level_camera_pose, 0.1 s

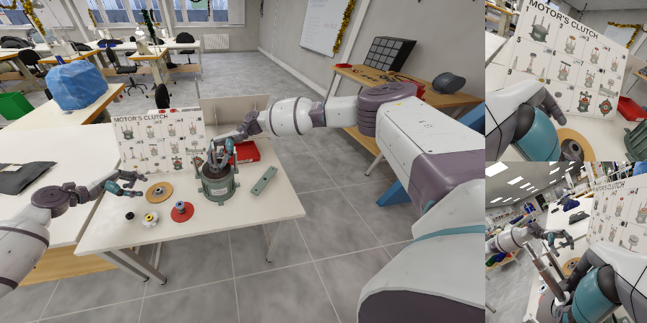R -110 481 503, -22 56 -80, -97 -1 26, 10, tips 22 37 153, 23 78 154, 9 56 79. L -438 558 446, 81 56 16, 19 0 -98, 35, tips 21 -20 153, 22 -97 154, 9 -54 93. Camera 631, 0 68 73, 100 0 0
R473620376478556420403499526010t500500500i500500500m500500500 L390639362581556516519500402035t500500500i500500500m500500500

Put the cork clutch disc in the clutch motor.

R473621376478556420403499526000t501522493i503477492 L391643364579556524528501404035
